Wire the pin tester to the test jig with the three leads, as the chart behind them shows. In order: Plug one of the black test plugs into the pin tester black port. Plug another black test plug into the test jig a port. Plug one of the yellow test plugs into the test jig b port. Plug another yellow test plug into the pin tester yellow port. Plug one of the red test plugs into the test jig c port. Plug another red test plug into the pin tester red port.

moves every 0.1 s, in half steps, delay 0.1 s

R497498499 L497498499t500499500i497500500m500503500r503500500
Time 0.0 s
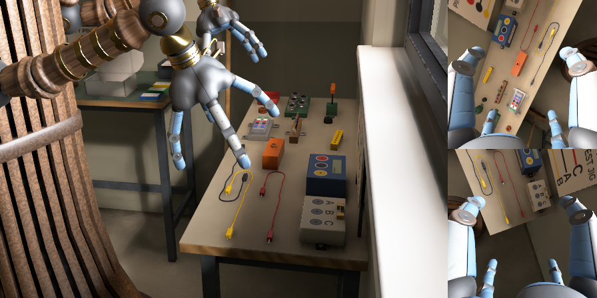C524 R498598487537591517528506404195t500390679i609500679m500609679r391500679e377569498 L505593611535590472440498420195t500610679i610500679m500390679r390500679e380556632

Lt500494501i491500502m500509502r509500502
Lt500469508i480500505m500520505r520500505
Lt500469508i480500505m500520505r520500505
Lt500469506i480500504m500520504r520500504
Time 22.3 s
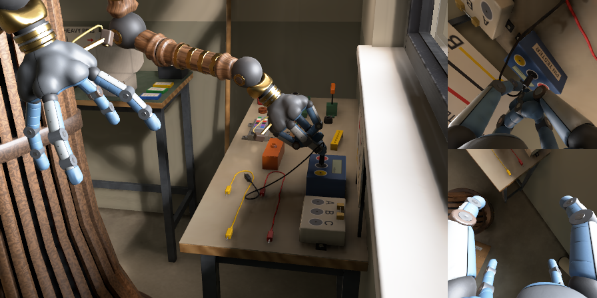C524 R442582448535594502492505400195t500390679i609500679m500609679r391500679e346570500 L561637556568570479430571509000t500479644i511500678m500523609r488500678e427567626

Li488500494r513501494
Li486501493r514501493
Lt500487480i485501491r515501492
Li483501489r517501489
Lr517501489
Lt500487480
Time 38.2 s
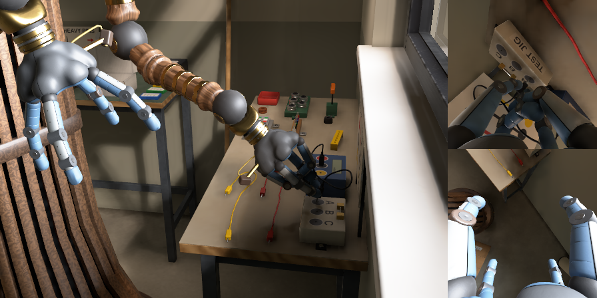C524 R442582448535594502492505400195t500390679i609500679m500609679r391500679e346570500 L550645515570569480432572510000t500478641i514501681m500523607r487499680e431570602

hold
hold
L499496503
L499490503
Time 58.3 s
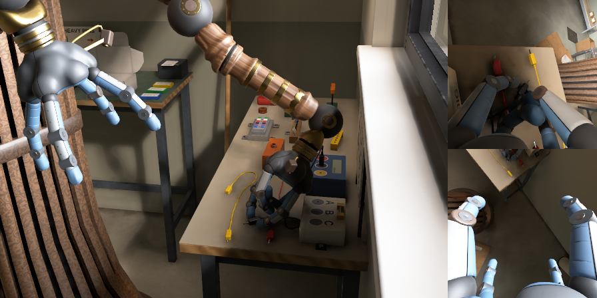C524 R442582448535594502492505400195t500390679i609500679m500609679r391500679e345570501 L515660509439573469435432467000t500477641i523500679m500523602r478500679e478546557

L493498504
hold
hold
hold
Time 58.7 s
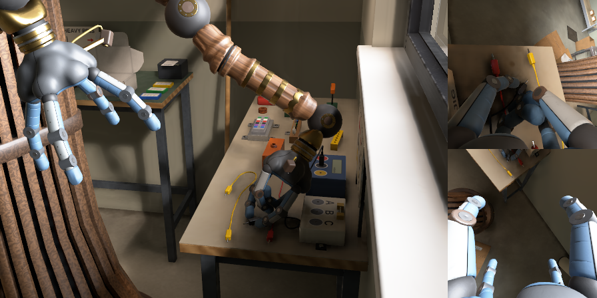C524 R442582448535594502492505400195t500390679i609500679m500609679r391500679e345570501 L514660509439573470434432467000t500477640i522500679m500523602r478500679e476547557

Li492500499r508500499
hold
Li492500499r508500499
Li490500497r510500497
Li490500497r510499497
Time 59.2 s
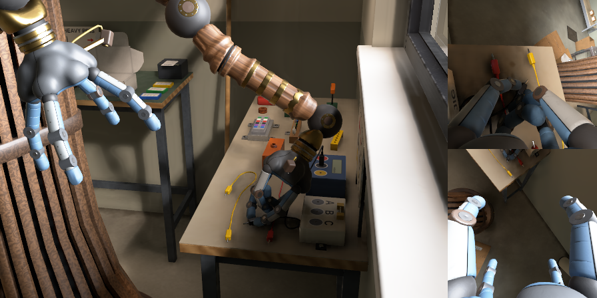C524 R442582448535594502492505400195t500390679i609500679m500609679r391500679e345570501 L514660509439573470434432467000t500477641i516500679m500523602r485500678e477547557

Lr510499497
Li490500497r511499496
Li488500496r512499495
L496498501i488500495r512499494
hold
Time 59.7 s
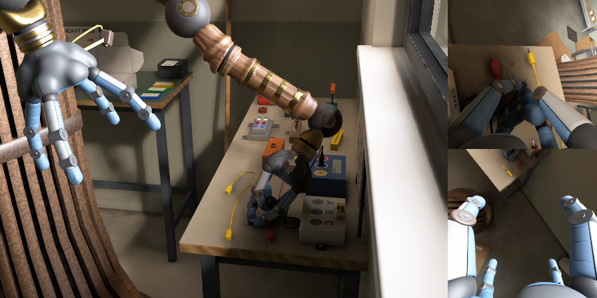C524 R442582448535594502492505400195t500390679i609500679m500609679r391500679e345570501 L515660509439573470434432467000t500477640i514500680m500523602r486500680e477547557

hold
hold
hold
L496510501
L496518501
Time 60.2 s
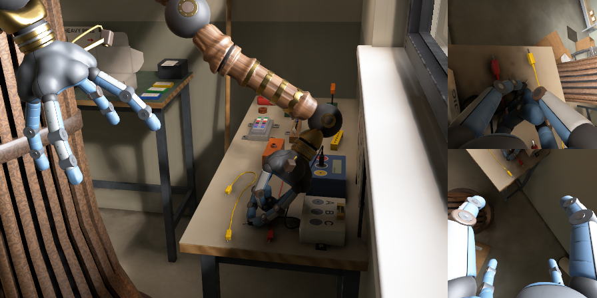C524 R442582448535594502492505400195t500390679i609500679m500609679r391500679e345570501 L514660509439573470434432467000t500476640i514501681m500523603r486501680e476547557

L494518502
hold
L490504501
L490492501m500502505
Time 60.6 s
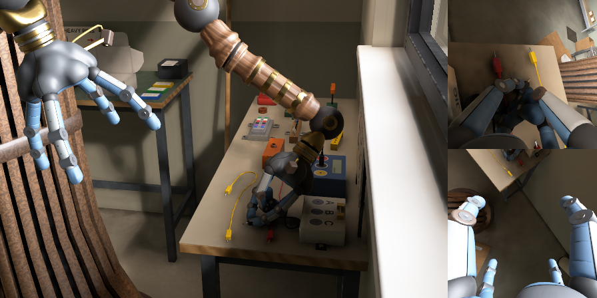C524 R442582449535594502492505400195t500390679i609500679m500609679r391500679e346570501 L515661510439573470435432468000t500477640i513506680m500523603r486506680e482544559

L490478501503502495500
L494464500503504489500t500489482i489499494r512498494
L494456502502504487500
L497456505503506482500
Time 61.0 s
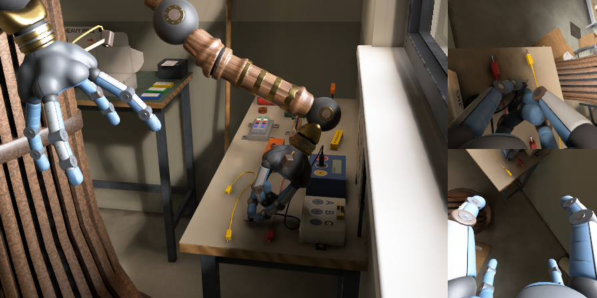C524 R442583448534594502492505400195t500390679i609500679m500609679r391500679e346570500 L515656509443577472430436468000t500476641i514500680m500523603r486500680e469550555

L504458505501510472500e422538518
L505458503503512463500e420542533
L507460502503514459500
L513462502504516454500
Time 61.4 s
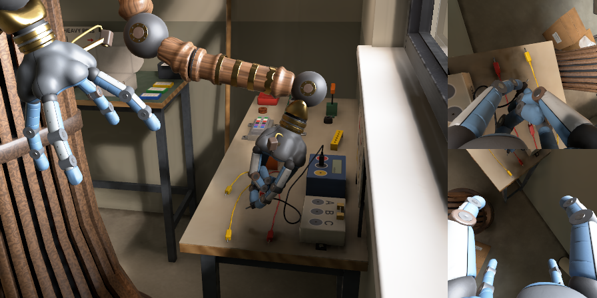C524 R442582448535594502492505400195t500390679i609500679m500609679r391500679e346570500 L516647510460589478415455472000t500477640i513501680m500523603r486501680e450559558

L518468504503518453500
L523472505503516453500
L525476506503516453500
L525482506503516453500
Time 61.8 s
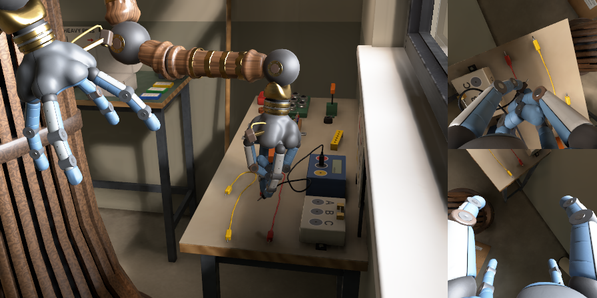C524 R442582448535594502492505400195t500390679i609500679m500609679r391500679e346570500 L522641511492599485402489483000t500476641i513501680m500523602r486501680e437565571

L528488508505516452500
L528490508504516450500
L530492507503516451500
L532494508503518453500
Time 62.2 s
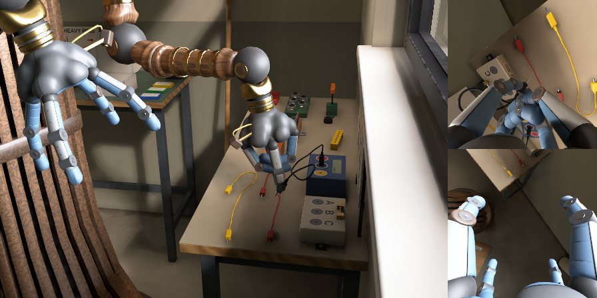C524 R442582448535594502492505400195t500390679i609500679m500609679r391500679e346570500 L530638513527596489404526495000t500476641i513501680m500523603r486501680e432569587

L535498510503516453500
L537500509503516451500
L541506510504516450500
L544514511503516453500
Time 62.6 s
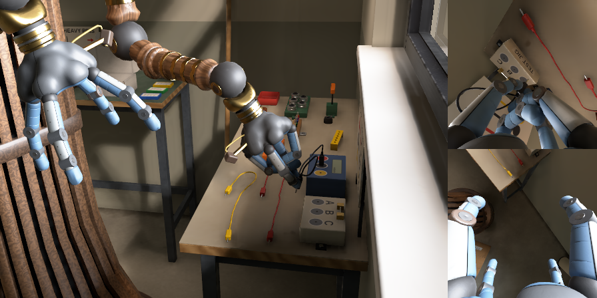C524 R442582448535594502492505400195t500390679i609500679m500609679r391500679e346570500 L539637514557581487419558509000t500477640i513501680m500523602r486501680e431570601

L540526506502512468500
L533532504501506485500
L520524502
L507512502
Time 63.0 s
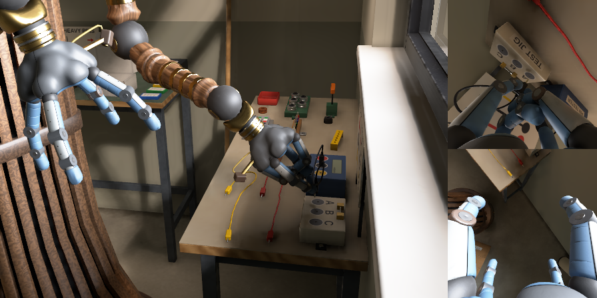C524 R442582448535594502492505400195t500390679i609500679m500609679r391500679e346570500 L548642515571569484433573516000t500476641i513501680m500523603r486501680e431570603

hold
hold
hold
L499500503
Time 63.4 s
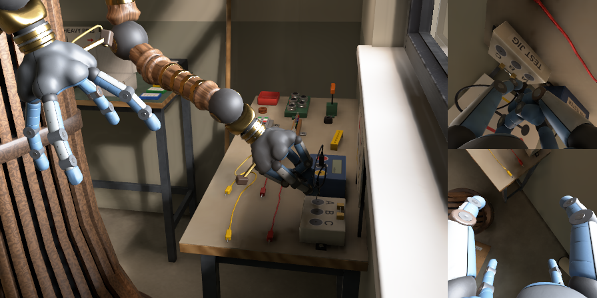C524 R442582448535594502492505400195t500390679i609500679m500609679r391500679e346570500 L548643515571569484433573515000t500476640i513501680m500523603r486501680e431570602

hold
hold
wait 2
L503500501497500499500
L507504502
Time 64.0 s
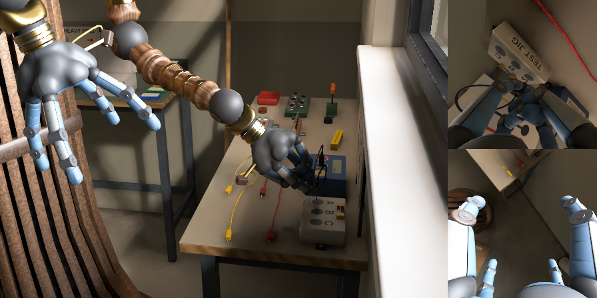C524 R442582448535594502492505400195t500390679i609500679m500609679r391500679e346570500 L548644515571569484433573515000t500476641i513501680m500523602r486501680e431570602

L505506503
L501504502
hold
hold
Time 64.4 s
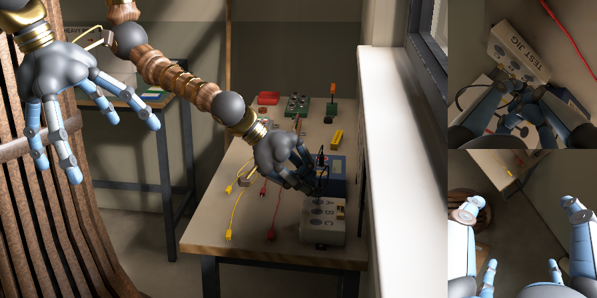C524 R442582448535594502492505400195t500390679i609500679m500609679r391500679e346570500 L549645515571568483433573515000t500476641i513501680m500523602r486501680e431570601

hold
hold
L498504501
L498508501
L498506501
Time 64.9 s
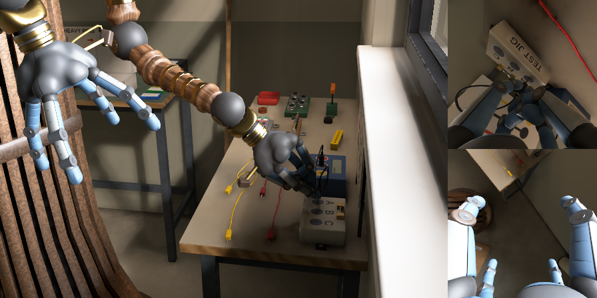C524 R442582448535594502492505400195t500390679i609500679m500609679r391500679e346570500 L549646515571568483433573515000t500476640i513501680m500523602r486501680e431570601

L498504501
hold
hold
hold
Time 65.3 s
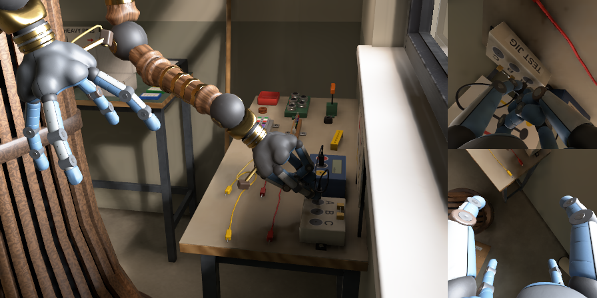C524 R442582448535594502492505400195t500390679i609500679m500609679r391500679e346570500 L549646515571568483433573515000t500476641i513500680m500523602r486500680e431570601

L499506504
L497508505
L497510505
L499512504
L501512504
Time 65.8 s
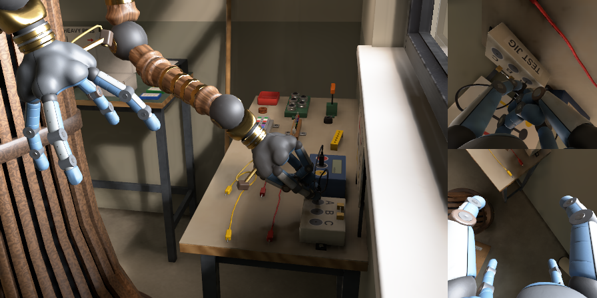C524 R442582448535594502492505400195t500390679i609500679m500609679r391500679e346570500 L549647515571568483434573515000t500476640i513499680m500523602r486499680e431570601

hold
hold
hold
Li504500501r495500501
Lt500490483i507500501r493500501
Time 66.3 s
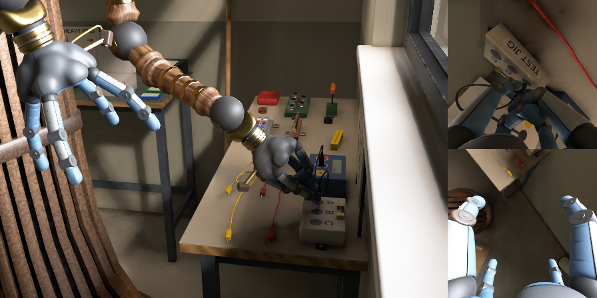C524 R442582448535594502492505400195t500390679i609500679m500609679r391500679e346570500 L549648515571568483434573515000t500476640i513499680m500523602r486499680e431570600

Li508500501r492500501
Lt500490482i506500500r495500500
Lt500489481i501501499r500501499
hold
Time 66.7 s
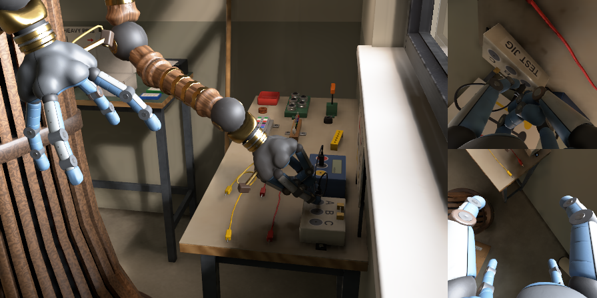C524 R442582448535594502492505400195t500390679i609500679m500609679r391500679e346570500 L549649515571568483433573515000t500476640i521499681m500523602r479498681e431570600

Li498501499r501501499
hold
hold
Li500500499
hold
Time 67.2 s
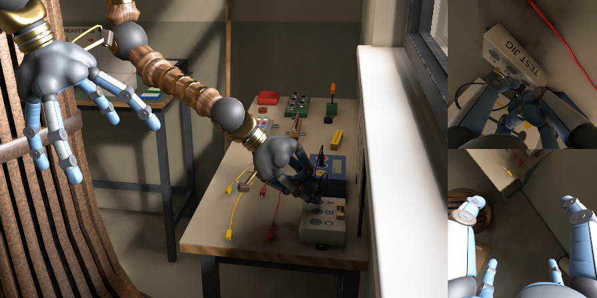C524 R442582448535594502492505400195t500390679i609500679m500609679r391500679e346570500 L549649515571568483433573515000t500476640i519500680m500523601r480499680e431570600

hold
L499500503r500501499
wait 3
Lm500501507
L500492500502500499500
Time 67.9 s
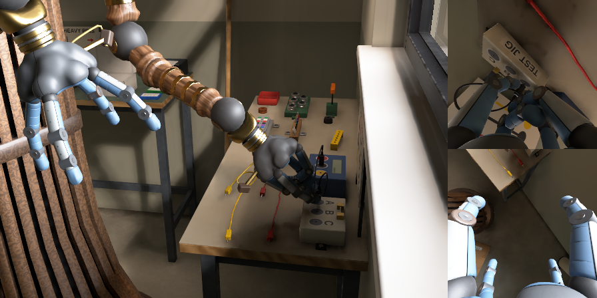C524 R442582448535594502492505400195t500390679i609500679m500609679r391500679e346570500 L549649515571568483433573515000t500476641i520500679m500524600r481500679e431570600

L504478499
L506470498
L506470500
L506474500
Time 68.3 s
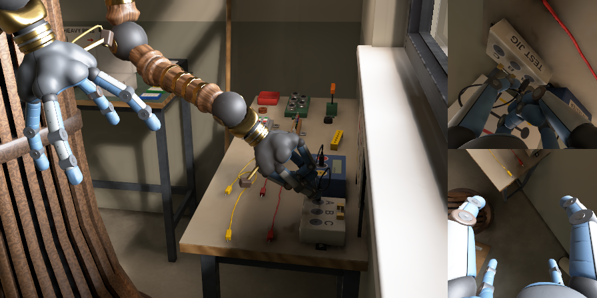C524 R442582448535594502492505400195t500390679i609500679m500609679r391500679e346570500 L550644515571568484433573515000t500476640i520500679m500523601r481500679e431570600

hold
hold
hold
Li492500499r508500499
Li491500498
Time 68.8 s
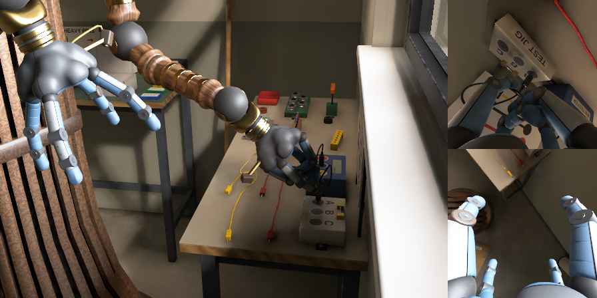C524 R442582448535594502492505400195t500390679i609500679m500609679r391500679e346570500 L551642515571568484433573515000t500476641i520500679m500523600r481500679e431570600

Li490500497r509500498
Li488500496r511500496
Li490500496r509500496
Li488500495r512499495
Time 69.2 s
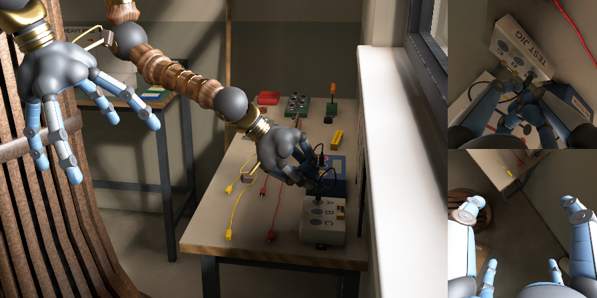C524 R442582448535594502492505400195t500390679i609500679m500609679r391500679e346570500 L551642515571568484433573515000t500476640i511500677m500523601r489500677e431570600

Lt500490482i486501493r513499494
Li484501491r514499492
Li483502489r517500489
hold
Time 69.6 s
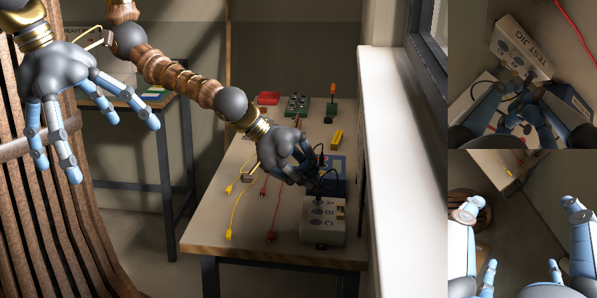C524 R442582448535594502492505400195t500390679i609500679m500609679r391500679e346570500 L551642515571568484434573515000t500476640i510499679m500523601r489500679e431570600

Lt500490483i483503489
hold
hold
L497508503
L495516504499500503500
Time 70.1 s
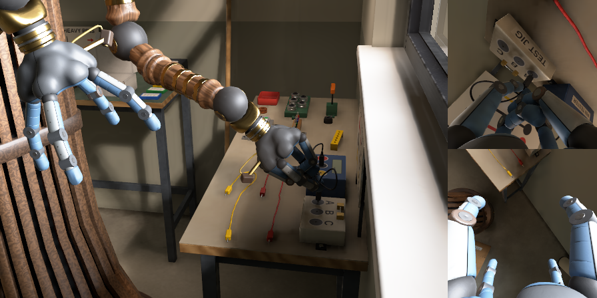C524 R442582448535594502492505400195t500390679i609500679m500609679r391500679e346570500 L551642515571568484434573515000t500476640i510500678m500523601r489500678e431570600

L495520504
L497524503
L497526505
L498528507i491508495r510507495
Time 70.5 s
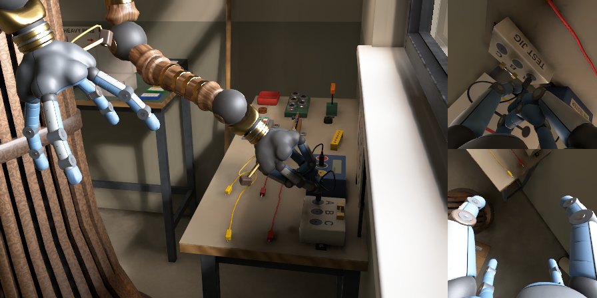C524 R441582448535594502492505400195t500390679i609500679m500609679r391500679e346570500 L550644514571568483433573515000t500476640i510494678m500523601r489494678e431570600

L500528506i486512491r516512491
L500528506t500490482i483512490r516513491
Lr517513490
Li483512489
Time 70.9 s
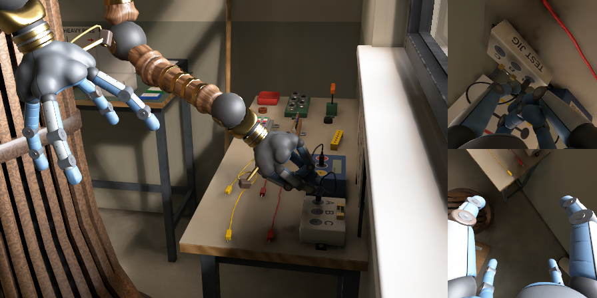C524 R441582448535594502492505400195t500390679i609500679m500609679r391500679e346570500 L550645514572567483434574514000t500476640i510492677m500523601r490490677e431570599

Lr517513490
hold
hold
L499526509
L497530511
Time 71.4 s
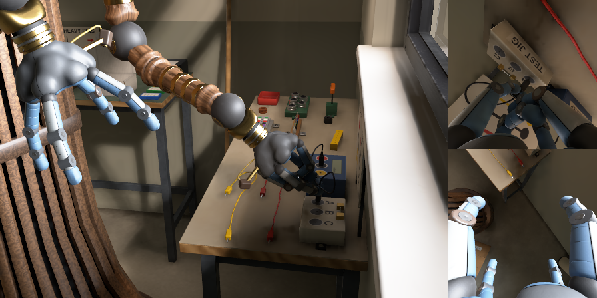C524 R441582448535594502492505400195t500390679i609500679m500609679r391500679e346570500 L550646514572567483434574514000t500476640i511492677m500523601r491490676e431570599

L499530509503500503500
hold
L500526506
L500526506
hold
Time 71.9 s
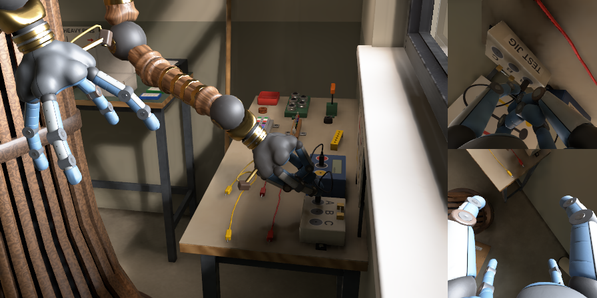C524 R441582448535594502492505400195t500390679i609500679m500609679r391500679e346570500 L550647515572567483434574514000t500476640i510491676m500523601r490489676e431570600

hold
Li508500501r492500501
hold
Li508502501r492502501
Li508507501r492509502
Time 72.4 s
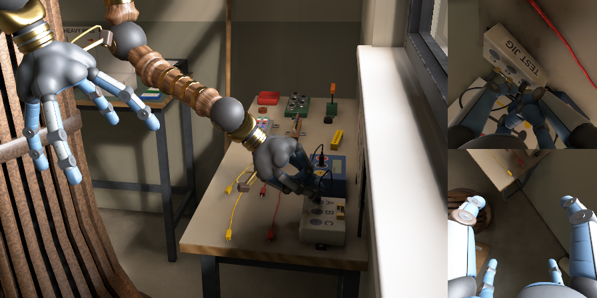C524 R442583448535594502492505400195t500390679i609500679m500609679r391500679e346570500 L549649515571568484434573515000t500476639i516489677m500523601r485486676e431570600

Li508504501r492504501
Lt500490483i506504501r494505501
Li503504502r497505502
Li499505501r500506501
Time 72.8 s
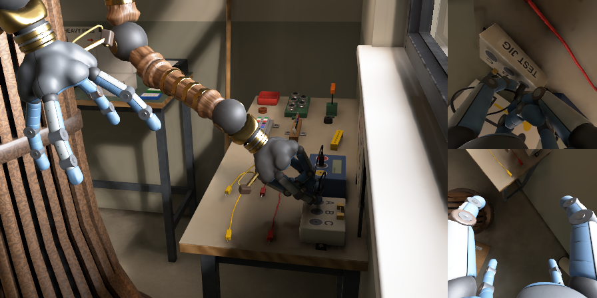C524 R442582448535594502492505400195t500390679i609500679m500609679r391500679e346570500 L550650515571569484433573515000t500476640i524495678m500523601r477493677e431570599

Lt500490482r501505501
hold
Li499501500
Li500501500r500501500
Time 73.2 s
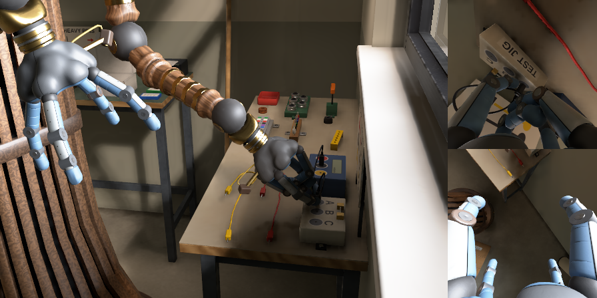C524 R442582448535594502492505400195t500390679i609500679m500609679r391500679e346570500 L550650516571569484433573515000t500476640i522499679m500524600r478499679e431570599

hold
hold
L472480509
L446462514499496503500e506498570
L438458516489484516500e507498559
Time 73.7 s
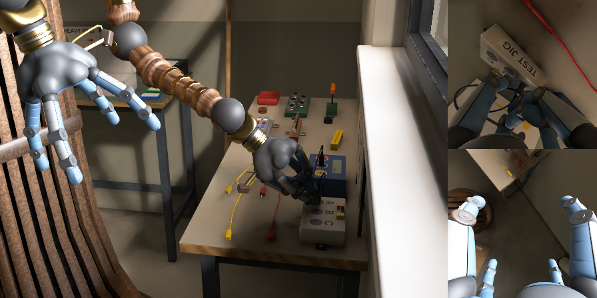C524 R442582448535594502492505400195t500390679i609500679m500609679r391500679e346570500 L547648516571569484433573515000t500476639i522500679m500523600r478500679e431570602

L442462511478474530500
L449470506475468538500
L453476499473464540500
L457480497472464543500
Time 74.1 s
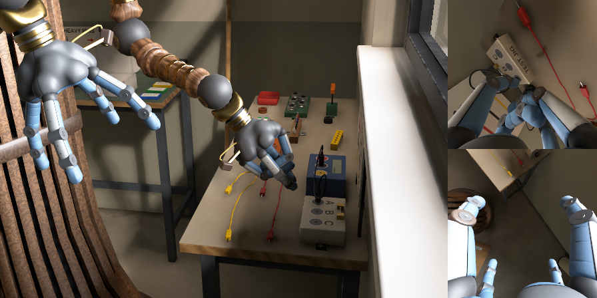C524 R442582448535594502492505400195t500390679i609500679m500609679r391500679e346570500 L534641518560579485420559493000t500476640i522500679m500524600r478500679e431570612

L459484497472464543500
L461486496472464543500
L463488496472464543500
L463490496474464542500
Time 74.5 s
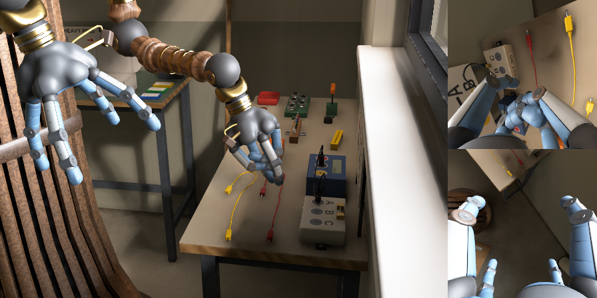C524 R442582448535594502492505400195t500390679i609500679m500609679r391500679e346570500 L524638517538590479412528460000t500476639i522500679m500523600r478500679e430570611

L464492493473464540500
L464494493471464541500
L464496493472464543500
L462498494472466543500e500498513
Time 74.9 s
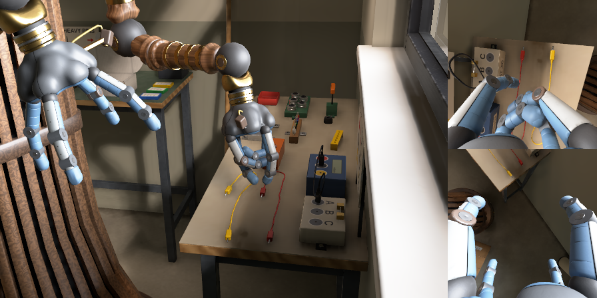C524 R442582448535594502492505400195t500390679i609500679m500609679r391500679e346570500 L516636515517593467424491436000t500476639i522500679m500524600r478500679e429570611

L460502492471466541500
L460506492471464541500
L461512490471464541500
L461524490471466541500
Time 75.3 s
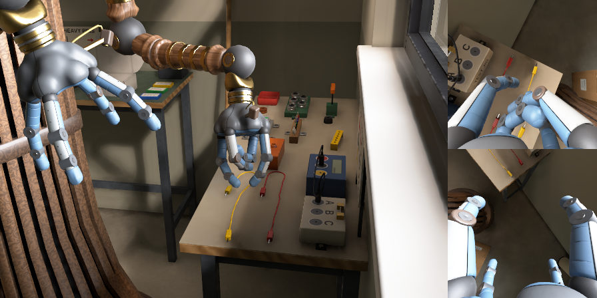C524 R442582448535594502492505400195t500390679i609500679m500609679r391500679e346570500 L507637512500587450452456424000t500476640i522500679m500524599r478500679e428569615

L465538490473466539500
L476550491478474530500
L489552493484482520500
L494534496491490511500
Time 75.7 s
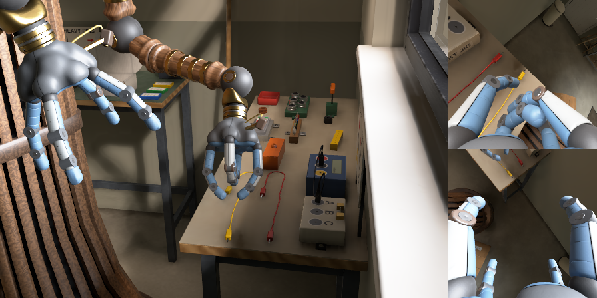C524 R442582448535594502492505400195t500390679i609500679m500609679r391500679e346570500 L500644509492574433486433427000t500476639i522500679m500523600r478500679e425569619

hold
L498502501
hold
hold
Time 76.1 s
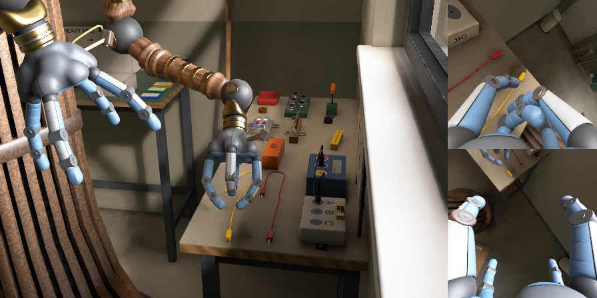C524 R442582448535594502492505400195t500390679i609500679m500609679r391500679e346570500 L499649508491571430492429430000t500476640i522500679m500524599r478500679e425569617

hold
L497516484499502498500
L495536466
L492538458
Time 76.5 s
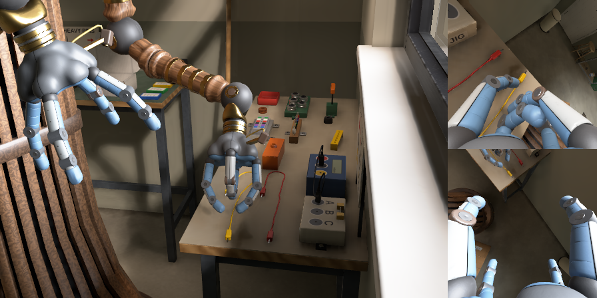C524 R442582448535594502492505400195t500390679i609500679m500609679r391500679e346570500 L499652505491571430491429430000t500476639i522500679m500523600r478500679e426569616

L492534465
L493526473500502500500
L496520480
L497512491
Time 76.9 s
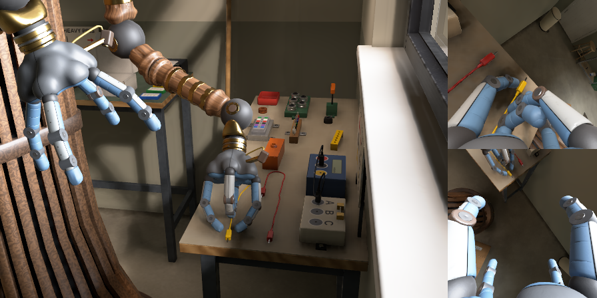C524 R442582448535594502492505400195t500390679i609500679m500609679r391500679e346570500 L498659498490570430491429430000t500476640i522500679m500524599r478500679e428570608

L497504499
hold
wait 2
Li492500500r508500500
hold
